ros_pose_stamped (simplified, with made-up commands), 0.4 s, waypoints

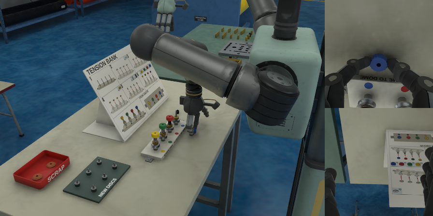R 528 -400 304, 0 0 -100, 0 100 0, 126, tips 0 -75 145, 23 74 147, 0 74 147, -23 74 147. L 329 -91 20, -1 -4 -100, 11 99 -4, 22, tips 0 21 145, 23 -102 129, 0 -19 147, -23 -98 133. Base. Camera 89 1028 701, 27 -84 -46, -95 -30 -1
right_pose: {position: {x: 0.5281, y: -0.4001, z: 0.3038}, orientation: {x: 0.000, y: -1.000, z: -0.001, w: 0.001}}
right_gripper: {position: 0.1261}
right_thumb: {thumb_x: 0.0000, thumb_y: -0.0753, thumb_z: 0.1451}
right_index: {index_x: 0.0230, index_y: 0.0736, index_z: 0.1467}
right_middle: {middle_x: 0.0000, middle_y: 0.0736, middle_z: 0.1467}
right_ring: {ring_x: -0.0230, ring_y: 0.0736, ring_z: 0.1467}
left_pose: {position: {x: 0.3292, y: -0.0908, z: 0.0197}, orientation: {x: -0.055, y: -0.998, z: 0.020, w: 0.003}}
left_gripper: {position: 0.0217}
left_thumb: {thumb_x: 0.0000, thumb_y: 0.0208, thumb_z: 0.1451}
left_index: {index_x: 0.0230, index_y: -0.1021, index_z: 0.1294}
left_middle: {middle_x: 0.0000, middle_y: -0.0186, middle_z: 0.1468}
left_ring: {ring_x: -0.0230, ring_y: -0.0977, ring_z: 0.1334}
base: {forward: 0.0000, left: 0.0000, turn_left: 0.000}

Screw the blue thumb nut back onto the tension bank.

right_pose: {position: {x: 0.5278, y: -0.4000, z: 0.3039}, orientation: {x: 0.000, y: -1.000, z: 0.000, w: 0.001}}
left_pose: {position: {x: 0.3353, y: -0.0924, z: 0.0669}, orientation: {x: -0.050, y: -0.999, z: 0.020, w: 0.002}}
left_gripper: {position: 0.0063}
left_thumb: {thumb_x: 0.0000, thumb_y: 0.0168, thumb_z: 0.1435}
left_index: {index_x: 0.0230, index_y: -0.0920, index_z: 0.1381}
left_middle: {middle_x: 0.0000, middle_y: -0.0106, middle_z: 0.1444}
left_ring: {ring_x: -0.0230, ring_y: -0.0949, ring_z: 0.1360}
base: {forward: 0.0001, left: -0.0001, turn_left: 0.000}
